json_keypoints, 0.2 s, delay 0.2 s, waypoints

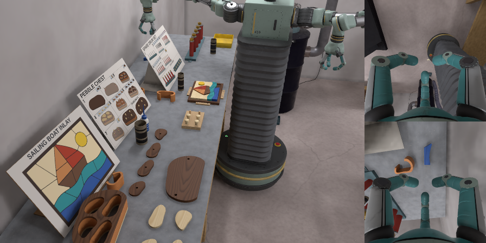R -8 -780 176, 0 0 -100, -58 -82 0, 30, tips 0 -23 132, 20 12 133, -20 11 133. L 358 357 224, 0 0 -100, 61 -79 0, 33, tips 0 24 133, 21 -12 133, -21 -13 133. Base. Camera 2134 83 981, -80 -23 -55, -28 96 0
{"right": {"points": [-7.5, -780.9, 295.9, 6.4, -759.8, 175.9, -22.5, -801.0, 175.9], "thumb": [0.0, -22.9, 132.4], "index": [19.9, 11.5, 132.7], "middle": [-20.5, 11.5, 132.7]}, "left": {"points": [358.3, 356.9, 344.4, 374.4, 336.3, 224.4, 342.1, 378.0, 224.5], "thumb": [0.0, 24.4, 133.0], "index": [21.1, -12.0, 132.7], "middle": [-20.9, -12.7, 132.9]}, "base": [0.0, 0.0, 0.000]}

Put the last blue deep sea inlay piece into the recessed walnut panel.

{"right": {"points": [-7.4, -780.3, 185.9, 6.7, -760.3, 65.8, -22.8, -800.5, 66.0], "thumb": [0.0, -22.6, 131.9], "index": [20.0, 11.6, 132.7], "middle": [-20.5, 11.5, 132.6]}, "left": {"points": [358.3, 357.7, 343.8, 374.6, 336.9, 223.8, 342.0, 379.0, 223.9], "thumb": [0.0, 25.3, 133.1], "index": [21.1, -12.1, 132.6], "middle": [-21.1, -12.8, 133.0]}, "base": [0.3, 0.0, 0.000]}
